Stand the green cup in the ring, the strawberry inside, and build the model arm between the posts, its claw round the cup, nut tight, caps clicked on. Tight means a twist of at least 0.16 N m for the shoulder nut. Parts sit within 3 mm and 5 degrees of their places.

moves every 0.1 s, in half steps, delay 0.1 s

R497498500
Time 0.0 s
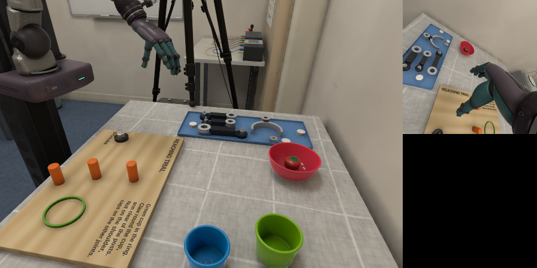C532 R469554433500600500591500459096t515488623i521606624m504606625r487607622l472604602e370459467

B503498500
B512495500
B525489500
B537483500
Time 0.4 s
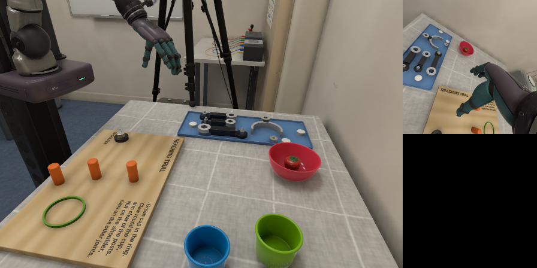C532 R471553431500600500591500459096t515488623i521606624m504606625r487607622l472604602e371459465

B547479500
B554476500
B558474500
B559473500
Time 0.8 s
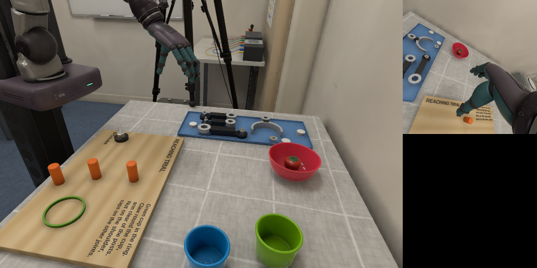C532 R486553414500600500591500459096t515488623i521606624m504606625r487607622l472604602e384458450

B558474500
B554475500
B547478500
B538483500
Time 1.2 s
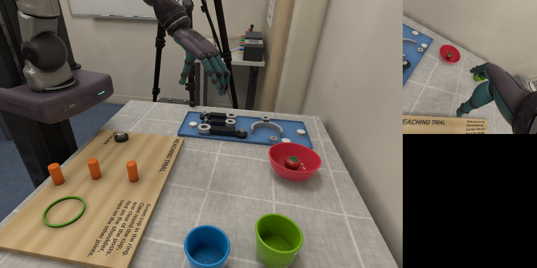C532 R503554394500600500591500459096t515488623i521606624m504606625r487607622l472604602e402459430

B527488500
B515494500
hold
hold
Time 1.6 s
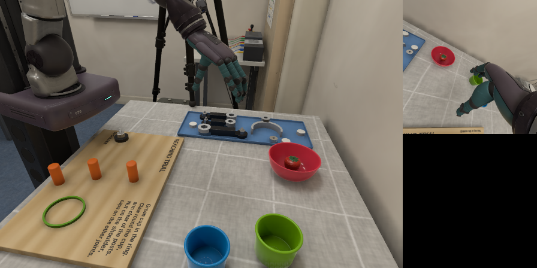C532 R510554386500600500591500459096t515488623i521606624m504606625r487607622l472604602e410458420

hold
hold
hold
hold
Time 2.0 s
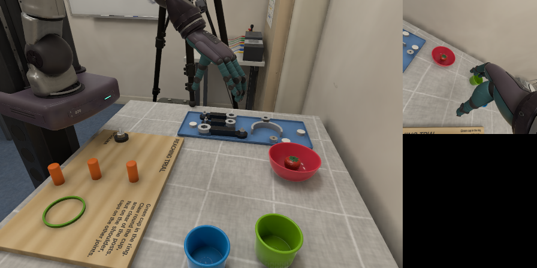C532 R510554387500600500591500459096t515488623i521606624m504606625r487607622l472604602e411458420

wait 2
Rr500499500
Ri501500500m501500500r500480501l501492504
Ri502500500m502500500r501448487l503463506
Ri502500500r502439457l507439486
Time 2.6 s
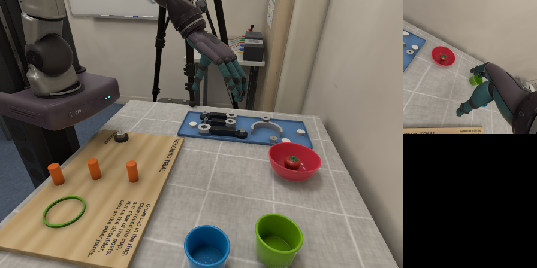C532 R510554387500600500591500459096t515488623i521606624m504606625r487600622l472602603e411459420

Rr502461448l506449460
Rr502488463l504476457
Rr501499489l500496474
Rr500500498l500501490
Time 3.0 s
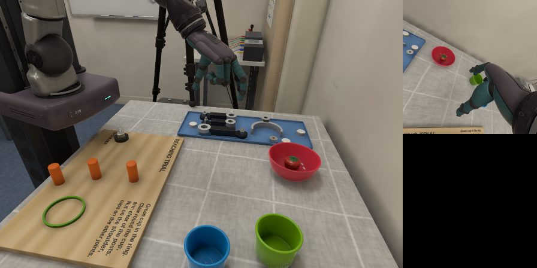C532 R510554387500600500591500459096t515488623i523606624m506606625r490540571l479538571e411459420

R500500497t500505501i500493501m500494500r500500497l500501495
R509510480t500512501i500485501m500488500
R521522461t500514501i500486501m500488500
R536540433500502500500t500513500i501489500m500488500
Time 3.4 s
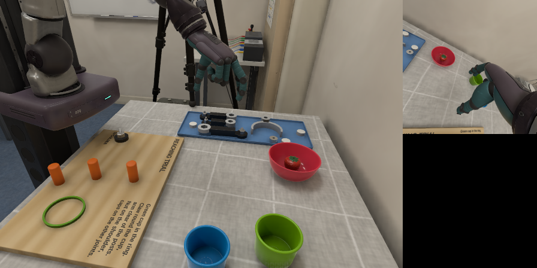C532 R511554386500600500591500459090t515494624i523597626m506600625r490540567l478539560e411459420

R548552414500504500500t500512500i501489500m500488500
R559560399500506500500t500513500i500490500m500488500
R563564392501508499500t500512500i500489500m501488500
R563566389501508499500t500511500i500488500m501488500
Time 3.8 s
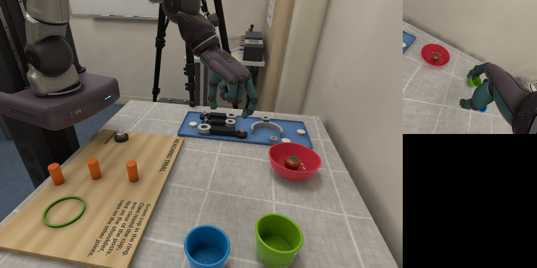C532 R518561374499600500590501457057t515511624i524581626m506584625r490540566l478539559e423463413

R563566389500508497500t500509500i500488500m500488500
R564564390499508499500t500509500i500494500m500495500
R564564390499508499500t500503500i500496500m500495500
R564566390499508499500t500503500m500496500
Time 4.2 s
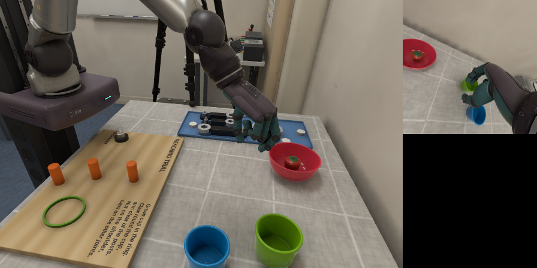C532 R529572356499600501588501453031t515523624i524568626m506570625r490540566l478539559e437473400

R563566389499508499500t500502499i500497499m500497499
R563568392499508499500t501511497i499494498m500495498r500500498l500500498
R560568397499508499500t500501500i500501500m500499500r500501500l501500500
R554570411m500501501
